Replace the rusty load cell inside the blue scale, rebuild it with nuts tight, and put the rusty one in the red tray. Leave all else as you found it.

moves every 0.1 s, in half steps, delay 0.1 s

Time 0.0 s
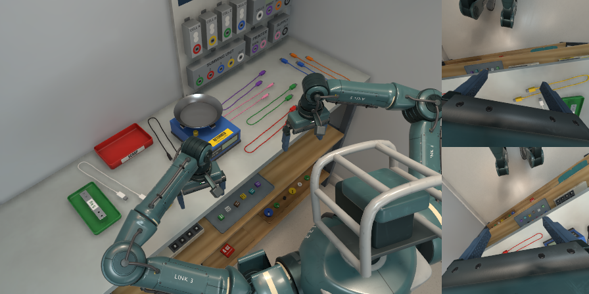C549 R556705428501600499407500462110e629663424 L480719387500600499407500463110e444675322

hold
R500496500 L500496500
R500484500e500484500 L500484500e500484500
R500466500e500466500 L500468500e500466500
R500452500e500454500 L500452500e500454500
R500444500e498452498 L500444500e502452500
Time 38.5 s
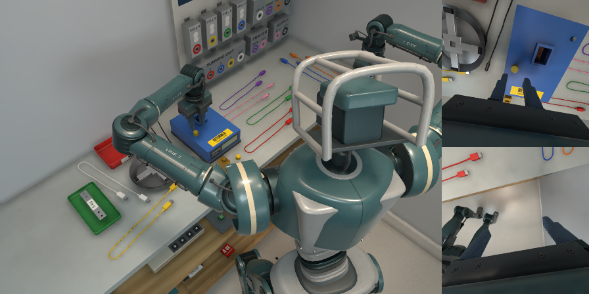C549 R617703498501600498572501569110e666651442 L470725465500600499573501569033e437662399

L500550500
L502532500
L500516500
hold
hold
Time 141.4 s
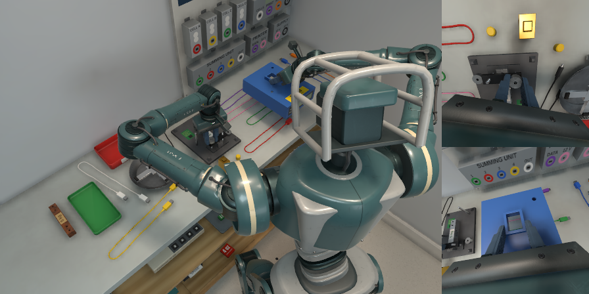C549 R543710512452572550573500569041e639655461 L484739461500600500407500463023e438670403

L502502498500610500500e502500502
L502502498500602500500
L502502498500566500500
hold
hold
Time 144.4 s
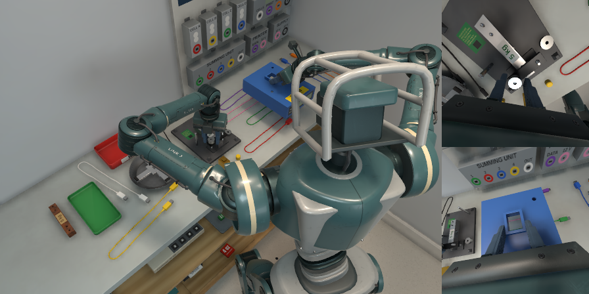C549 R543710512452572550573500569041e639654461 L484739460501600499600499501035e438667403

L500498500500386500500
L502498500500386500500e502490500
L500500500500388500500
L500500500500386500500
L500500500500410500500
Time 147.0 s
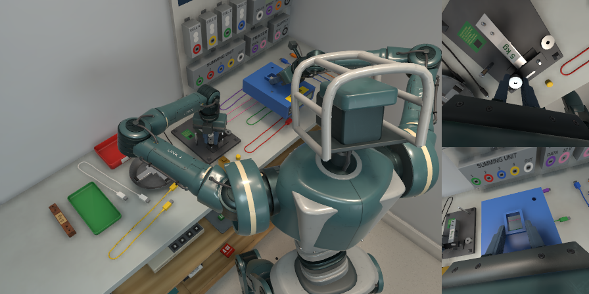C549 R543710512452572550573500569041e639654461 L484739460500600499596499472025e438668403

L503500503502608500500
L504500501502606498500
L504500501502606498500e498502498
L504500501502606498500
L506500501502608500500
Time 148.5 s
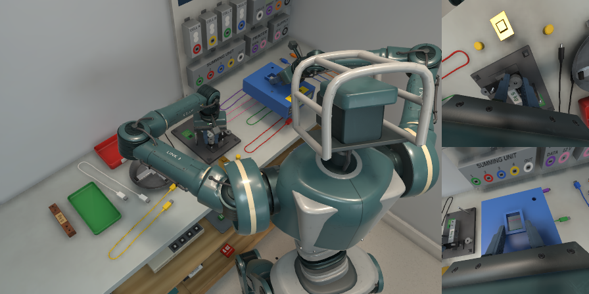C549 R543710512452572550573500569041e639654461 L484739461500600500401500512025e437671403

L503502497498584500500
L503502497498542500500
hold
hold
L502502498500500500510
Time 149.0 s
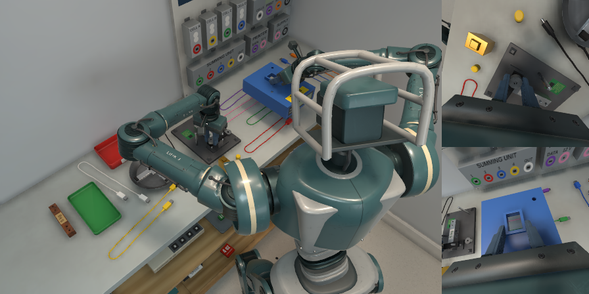C549 R543710512452572550573500569041e639654461 L484739461501600500413501549025e437671403

hold
hold
L500500498
L500500498498492500500
L500498498498452500500
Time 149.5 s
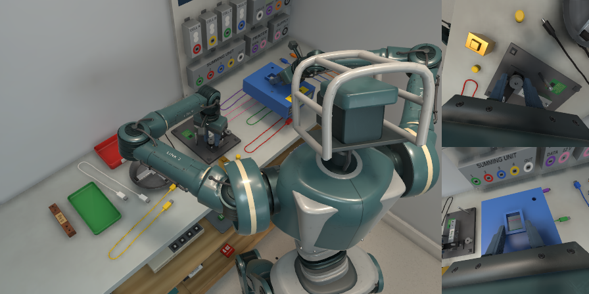C549 R543710512452572550573500569041e639654461 L484739460501600499412501547035e437672403

L500500500500410500500e502490500
L500500500500390500500
L500500500500386500500
L500500500500386500500
L498500500500384500500
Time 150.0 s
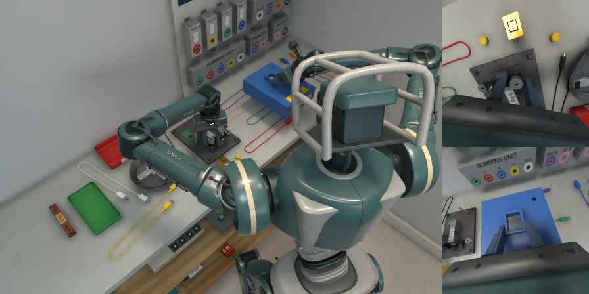C549 R543710512452572550573500569041e639654461 L484739460501600500405500468035e438670403

L500500500498384498500e498496498
L500500500498384498500
L500500500500386500500
L500500500500386500500e502492500
L500500500500386500500
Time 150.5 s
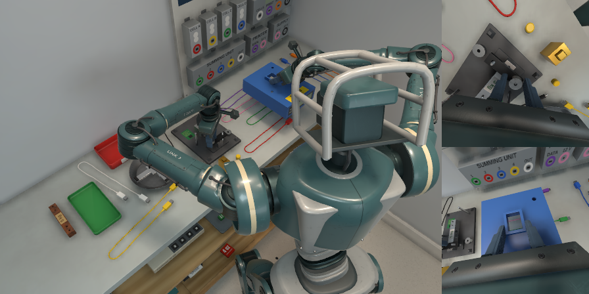C549 R543710512452572550573500569041e639654461 L484739460501600500480500402035e438670403

L500498500500384500500
L500500498498386500500e500496500
L500500498500386498500
L500500500500386498500e502492500
L500500500500386500500
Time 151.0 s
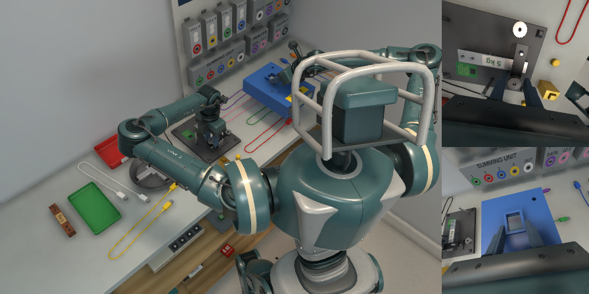C549 R543710512452572550573500569041e639654461 L484739460501600500575500434035e438669403

L500498500498384500500
L500500500498386500500
L498500500500386500500e502492500
L500500500500386500500
L500500500500388500500
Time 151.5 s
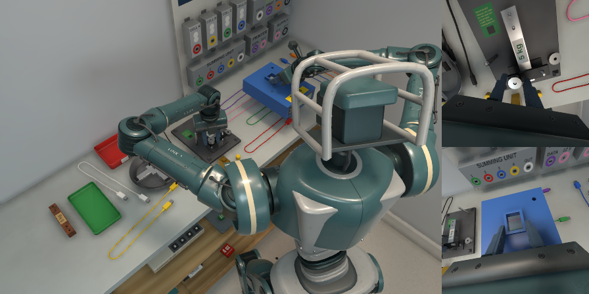C549 R543710512452572550573500569041e639654461 L484739460500600500591500541035e438667403

L500500500500394500500e502492500
L500500500500432500500
hold
L500500498500496500500
hold
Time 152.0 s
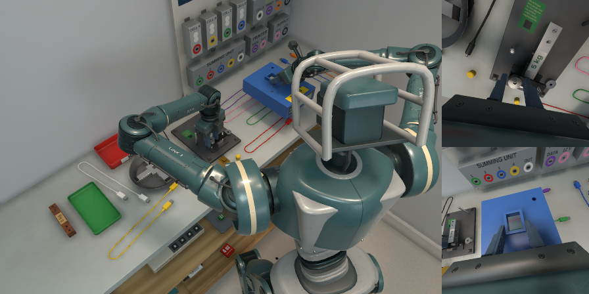C549 R543710512452572550573500569041e639654461 L484739460500600500559500581035e439666403

L500500500
L500498500500500500465
hold
L500500500
hold
L502500500500508498500
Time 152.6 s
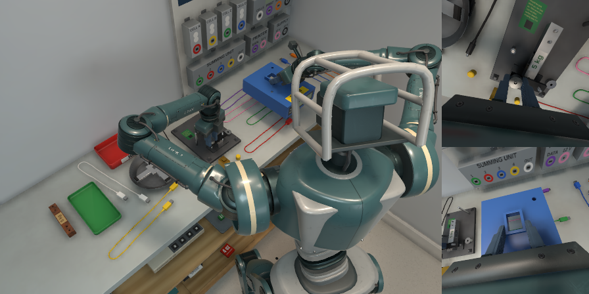C549 R543710512452572550573500569041e639654461 L484739460500600500559500581024e439666403

L502500500500544500500
L502500500500582500500
L502500500500602500500
L502500502500606500500e500500500
L502500502500606500500
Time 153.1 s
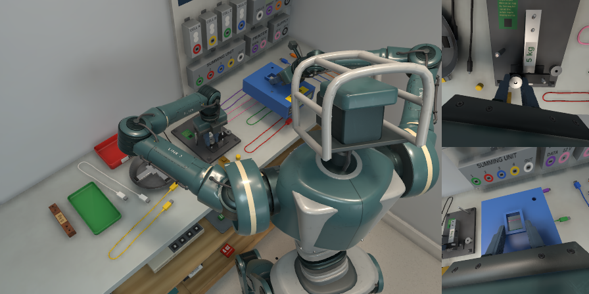C549 R543710512452572550573500569041e639654461 L484739460500600499593500536023e438667403

L502500502500608500500
L502500502500608500500
L503500503500606500500
L503500503502606500500e502500502
L503500503502606500500
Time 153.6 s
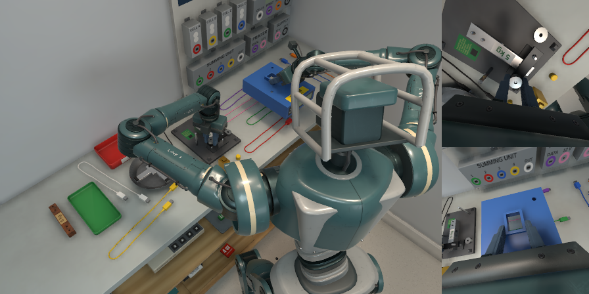C549 R543710512452572550573500569041e639654461 L483739460500600499583500444023e438668403

L503500503500606500500
L506500501500606500500
L506500501502606500500
L506500501502606500500e500500500
L506500499500606500500
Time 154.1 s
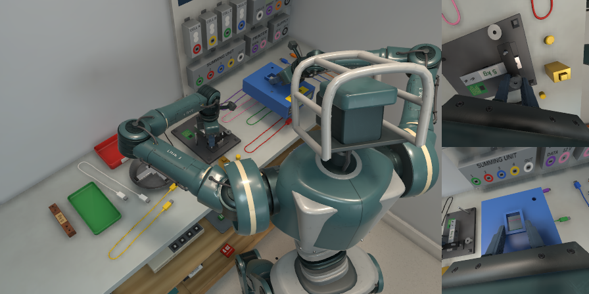C549 R543710512452572550573500569041e639654461 L483739460499600499502499400023e438669403

L506500499500608500500
L506500499500606500500
L506500499500608500500e500500500
L505500497500608500500
L505500497500606500500
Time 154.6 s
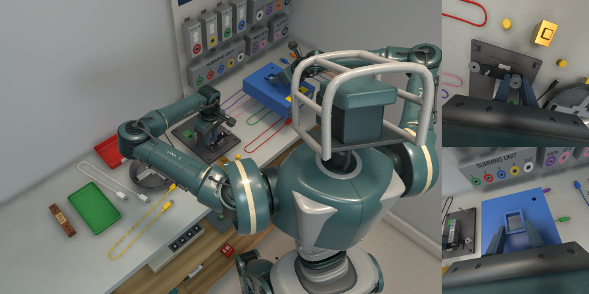C549 R543710512452572550573500569041e639654461 L483739461500600500419500441023e438670403

L505500497500606500500
L505498497500606500500e500500500
L503498497500608500500
L503498497500600500500
L503498497500564500500
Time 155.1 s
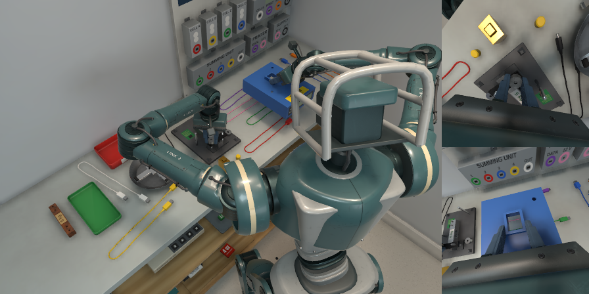C549 R543710513452572550573500569041e639654461 L484739461500600500405500532023e437671403

hold
hold
hold
L501498496500500500512
hold
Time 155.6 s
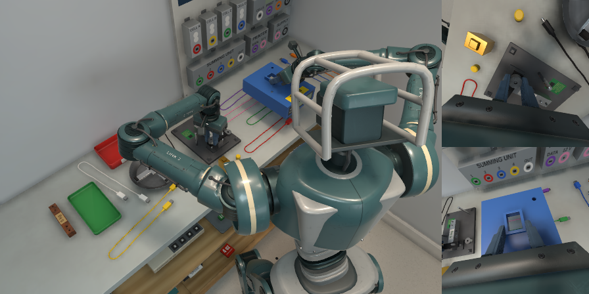C549 R543710513452572550573500569041e639654461 L484739461501600500413500549023e437671403

hold
hold
L500500500500478500500
L500500500500436500500e503492503
L500500500500404500500
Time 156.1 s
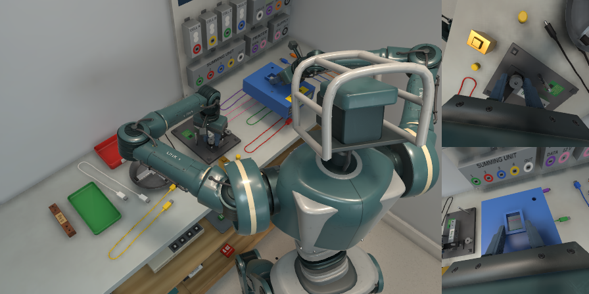C549 R543710512452572550573500569041e639654461 L484739460501600500408500538035e437671403

L500500500500396500500
L500500500500392500500
L500500500500394500500
L500500500500394500500e500494500
L500500500500392498500
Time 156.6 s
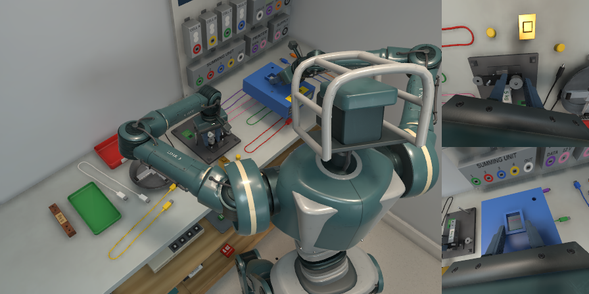C549 R543710512452572550573500569041e639654461 L484739460499600500421500439035e438670403

L500500500500392498500
L498500500500392500500e502492500
L498500500500392500500
L500498500500392500500
L500500498500392498500
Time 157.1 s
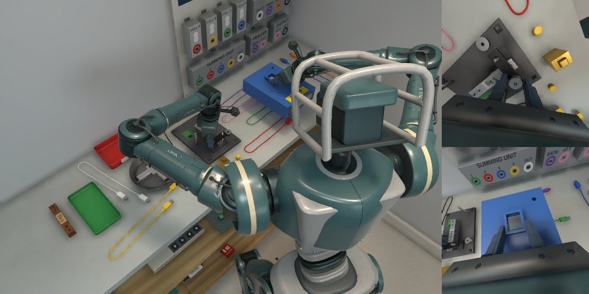C549 R543710512452572550573500569041e639654461 L484739461499600500507500400035e438669403

L500500498500394498500e502492500
L500500500500394500500
L502500500500392500500
L500500500500394500500
L500500500500392500500
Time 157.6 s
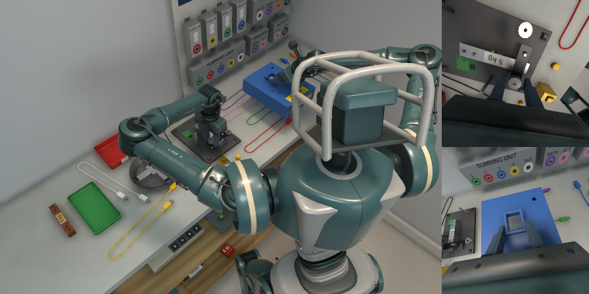C549 R543710512452572550573500569041e639654461 L484739460500600499586500449035e438668403

L500500500500392500500e502490500
L500500500500394498500
L500500500500394498500
L500500500500392500500
L500500498500416500500
